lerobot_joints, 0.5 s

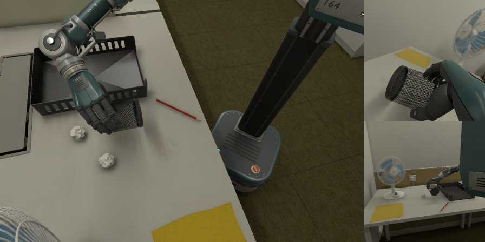R joints 42 65 -59 53 -30 77 94, 499 -393 96, -3 52 -85, 58 70 41, 72, tips 15 4 125, 21 91 126, 4 91 125, -13 91 121, -27 89 109. Torso joints 696. Camera 726 -104 614, -50 -20 -84, -48 88 7
{"j1.pos": 42.4, "j2.pos": 65.2, "j3.pos": -58.6, "j4.pos": 52.8, "j5.pos": -30.0, "j6.pos": 76.5, "j7.pos": 93.5, "grip.pos": 75, "thumb_x.pos": 15.2, "thumb_y.pos": 3.6, "thumb_z.pos": 124.9, "index_x.pos": 21.1, "index_y.pos": 90.8, "index_z.pos": 125.6, "middle_x.pos": 4.0, "middle_y.pos": 91.1, "middle_z.pos": 125.5, "ring_x.pos": -12.7, "ring_y.pos": 90.6, "ring_z.pos": 121.5, "little_x.pos": -27.2, "little_y.pos": 89.0, "little_z.pos": 108.9, "t1.pos": 696.4}

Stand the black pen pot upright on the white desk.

{"j1.pos": 40.7, "j2.pos": 64.4, "j3.pos": -56.4, "j4.pos": 54.3, "j5.pos": -28.9, "j6.pos": 77.9, "j7.pos": 83.1, "grip.pos": 60, "thumb_x.pos": 16.2, "thumb_y.pos": 24.6, "thumb_z.pos": 124.3, "index_x.pos": 21.0, "index_y.pos": 78.5, "index_z.pos": 125.8, "middle_x.pos": 4.0, "middle_y.pos": 86.5, "middle_z.pos": 125.3, "ring_x.pos": -12.5, "ring_y.pos": 87.7, "ring_z.pos": 121.7, "little_x.pos": -27.2, "little_y.pos": 89.7, "little_z.pos": 109.1, "t1.pos": 696.4}
